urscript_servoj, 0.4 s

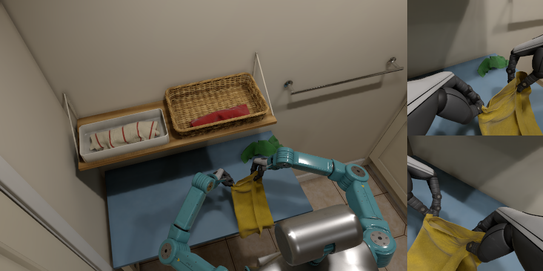R joints 84 27 -71 97 65 -77 70, 539 -26 157, -28 33 -90, 96 9 -26, 0, tips 16 43 122, 23 55 126, 6 53 124. L joints 60 34 -42 101 67 -75 54, 539 87 157, -28 -57 -78, -96 16 23, 0, tips 16 -47 122, 22 -55 126, 6 -51 124. Torso joints 251. Base. Camera -85 346 1386, 60 -14 -79, -27 -96 -3
servoj([1.4619, 0.4650, -1.2307, 1.6857, 1.1348, -1.3468, 1.2177]) # right
rq_move(255) # right
set_thumb([0.016, 0.043, 0.122]) # right
set_index([0.023, 0.055, 0.126]) # right
set_middle([0.006, 0.053, 0.124]) # right
servoj([1.0500, 0.5958, -0.7294, 1.7643, 1.1718, -1.3119, 0.9353]) # left
rq_move(255) # left
set_thumb([0.016, -0.047, 0.122]) # left
set_index([0.022, -0.055, 0.126]) # left
set_middle([0.006, -0.051, 0.124]) # left
set_torso([0.251])
set_base([0.000, 0.000, 0.0000])

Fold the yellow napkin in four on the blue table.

servoj([1.4057, 0.4205, -1.2567, 1.5346, 1.0556, -1.2298, 1.1343]) # right
set_thumb([0.020, 0.075, 0.104]) # right
set_index([0.019, 0.028, 0.112]) # right
set_middle([0.005, 0.042, 0.118]) # right
servoj([1.0264, 0.5381, -0.7539, 1.5926, 1.1205, -1.1998, 0.8139]) # left
set_thumb([0.020, -0.075, 0.105]) # left
set_index([0.019, -0.030, 0.112]) # left
set_middle([0.005, -0.042, 0.118]) # left
